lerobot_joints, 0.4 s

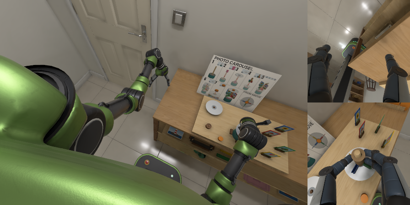R joints 11 -9 119 5 -53 117, 538 -377 172, 39 -59 -70, -83 -56 0, 24, tips 0 -22 146, 12 19 147, -12 20 147. L joints 9 35 58 34 -91 121, 638 251 98, -30 -2 -95, 53 -84 -15, 126, tips 0 75 145, 12 -74 147, -12 -74 147. Torso joints 662. Base. Camera 93 29 870, 44 22 -87, 44 -90 0
{"right_j1.pos": 11.5, "right_j2.pos": -8.7, "right_j3.pos": 118.8, "right_j4.pos": 5.0, "right_j5.pos": -52.8, "right_j6.pos": 116.5, "right_grip.pos": 19, "right_thumb_x.pos": 0.0, "right_thumb_y.pos": -21.6, "right_thumb_z.pos": 145.5, "right_index_x.pos": 11.5, "right_index_y.pos": 18.8, "right_index_z.pos": 146.9, "right_middle_x.pos": -11.5, "right_middle_y.pos": 20.1, "right_middle_z.pos": 146.6, "left_j1.pos": 9.1, "left_j2.pos": 35.5, "left_j3.pos": 57.9, "left_j4.pos": 34.2, "left_j5.pos": -91.5, "left_j6.pos": 121.0, "left_grip.pos": 100, "left_thumb_x.pos": 0.0, "left_thumb_y.pos": 75.2, "left_thumb_z.pos": 145.4, "left_index_x.pos": 11.5, "left_index_y.pos": -74.1, "left_index_z.pos": 146.5, "left_middle_x.pos": -11.5, "left_middle_y.pos": -74.1, "left_middle_z.pos": 146.5, "t1.pos": 661.9, "forward.pos": 0.0, "left.pos": 0.0, "turn_left.pos": 0.0}

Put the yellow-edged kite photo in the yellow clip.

{"right_j1.pos": 11.5, "right_j2.pos": -8.7, "right_j3.pos": 118.8, "right_j4.pos": 5.0, "right_j5.pos": -52.7, "right_j6.pos": 116.5, "right_grip.pos": 31, "right_thumb_x.pos": 0.0, "right_thumb_y.pos": -29.1, "right_thumb_z.pos": 145.5, "right_index_x.pos": 11.5, "right_index_y.pos": 27.2, "right_index_z.pos": 146.9, "right_middle_x.pos": -11.5, "right_middle_y.pos": 27.5, "right_middle_z.pos": 146.6, "left_j1.pos": 9.1, "left_j2.pos": 35.4, "left_j3.pos": 57.9, "left_j4.pos": 34.2, "left_j5.pos": -91.5, "left_j6.pos": 121.0, "left_grip.pos": 100, "left_thumb_x.pos": 0.0, "left_thumb_y.pos": 75.2, "left_thumb_z.pos": 145.4, "left_index_x.pos": 11.5, "left_index_y.pos": -74.1, "left_index_z.pos": 146.5, "left_middle_x.pos": -11.5, "left_middle_y.pos": -74.1, "left_middle_z.pos": 146.5, "t1.pos": 661.9, "forward.pos": 0.0, "left.pos": 0.1, "turn_left.pos": 0.0}
